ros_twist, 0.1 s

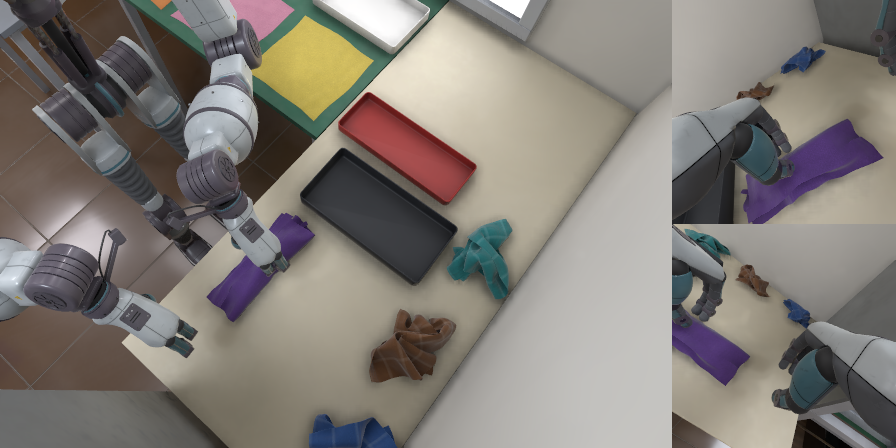R 458 -272 111, -1 0 -100, 100 8 -1, 39, tips 21 28 153, 30 88 155, 6 88 155. L 489 -52 65, 0 -1 -100, -100 3 0, 15, tips 22 -38 153, 30 -72 155, 6 -75 155. Base. Camera 784 -165 1047, -21 27 -94, 78 63 0

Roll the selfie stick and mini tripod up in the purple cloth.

right_twist: {linear: {x: 0.001, y: 0.000, z: 0.005}, angular: {x: 0.00, y: 0.00, z: 0.00}}
right_gripper: {position: 0.039}
right_thumb: {thumb_x: 0.000, thumb_y: 0.000, thumb_z: 0.000}
right_index: {index_x: 0.000, index_y: 0.000, index_z: 0.000}
right_middle: {middle_x: 0.000, middle_y: 0.000, middle_z: 0.000}
left_twist: {linear: {x: 0.000, y: 0.000, z: 0.000}, angular: {x: 0.00, y: 0.00, z: 0.00}}
left_gripper: {position: 0.007}
left_thumb: {thumb_x: 0.001, thumb_y: -0.016, thumb_z: 0.001}
left_index: {index_x: 0.000, index_y: 0.015, index_z: 0.000}
left_middle: {middle_x: 0.000, middle_y: 0.018, middle_z: 0.001}
cmd_vel: {linear: {x: 0.000, y: 0.000}, angular: {z: 0.00}}
